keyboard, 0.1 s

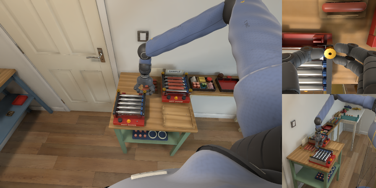R 25 767 630, 0 100 0, 99 0 -11, 21, tips 0 -22 159, 15 21 160, -15 21 160. Base. Head -19 51. Camera 865, 0 78 63, 100 0 0

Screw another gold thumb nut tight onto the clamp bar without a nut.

> s1 q10 x1
